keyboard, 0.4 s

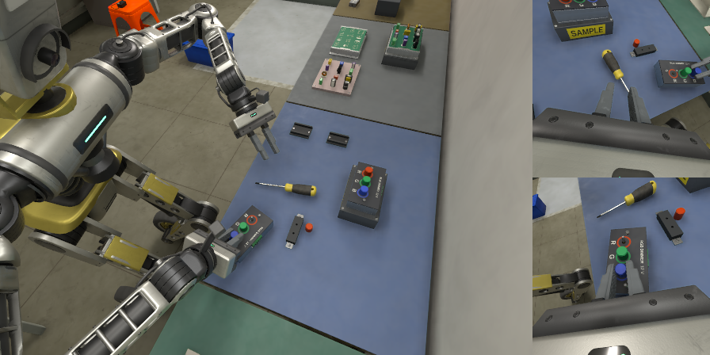R -106 635 285, 37 64 67, 88 -1 -48, 18. L -16 586 502, 45 67 -59, -80 0 -60, 25. Base. Camera 1382, -4 81 58, 100 4 0

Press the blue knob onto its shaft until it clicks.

R> r2 k2 j1 x9
